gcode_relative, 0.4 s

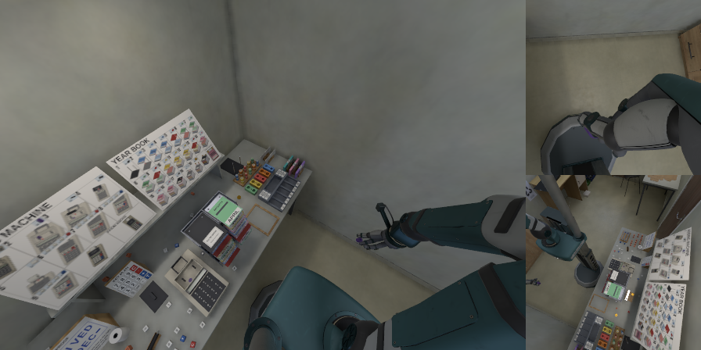R 367 34 395, -41 44 -80, 55 -58 -60, 0, tips 49 49 118, 21 48 122, 6 38 106. Base. Camera 2 218 1077, 46 36 -81, 62 -79 0

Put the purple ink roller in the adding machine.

G91 G1 X-0.6 Y-0.4 Z0.4
M100 (base) -67.5 -0.1 0.0
